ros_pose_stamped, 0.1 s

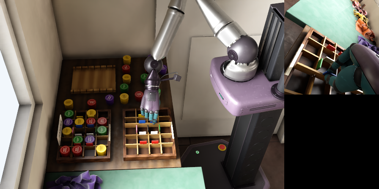R 412 31 65, 4 12 -99, 29 95 13, 0, tips 15 39 123, 17 52 125, 7 45 63, -10 43 56, -22 42 51. Base. Camera 687 1018 1287, -15 -68 -72, -98 22 0
pose: {position: {x: 0.4124, y: 0.0311, z: 0.0655}, orientation: {x: 0.149, y: 0.987, z: 0.063, w: 0.011}}
gripper: {position: 0.0000}
thumb: {thumb_x: 0.0155, thumb_y: 0.0394, thumb_z: 0.1235}
index: {index_x: 0.0165, index_y: 0.0521, index_z: 0.1252}
middle: {middle_x: 0.0067, middle_y: 0.0450, middle_z: 0.0626}
ring: {ring_x: -0.0103, ring_y: 0.0426, ring_z: 0.0559}
little: {little_x: -0.0220, little_y: 0.0422, little_z: 0.0511}
base: {forward: 0.0000, left: 0.0000, turn_left: 0.000}

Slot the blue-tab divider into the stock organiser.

pose: {position: {x: 0.4126, y: 0.0309, z: 0.0625}, orientation: {x: 0.149, y: 0.987, z: 0.063, w: 0.013}}
thumb: {thumb_x: 0.0209, thumb_y: 0.0605, thumb_z: 0.1144}
index: {index_x: 0.0212, index_y: 0.0299, index_z: 0.1143}
middle: {middle_x: 0.0067, middle_y: 0.0450, middle_z: 0.0625}
ring: {ring_x: -0.0105, ring_y: 0.0429, ring_z: 0.0557}
little: {little_x: -0.0216, little_y: 0.0422, little_z: 0.0512}
base: {forward: 0.0000, left: -0.0002, turn_left: 0.000}
